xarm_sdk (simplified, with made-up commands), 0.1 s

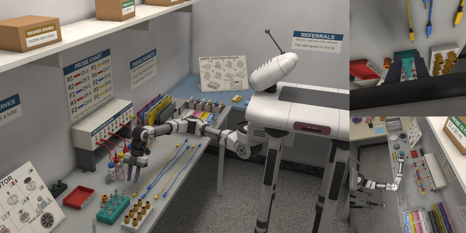R 733 286 941, 4 39 -92, -100 -1 -5, 26. Base. Camera 18 1495 1934, 34 -84 -43, -93 -38 0
arm.set_servo_cartesian([733.2, 286.1, 940.7, -177.0, 23.1, -88.1])
arm.set_gripper_position(200)
base.move(0.0, 0.0, 0.0)

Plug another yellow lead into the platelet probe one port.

arm.set_servo_cartesian([724.1, 290.2, 903.9, -179.4, 25.3, -91.6])
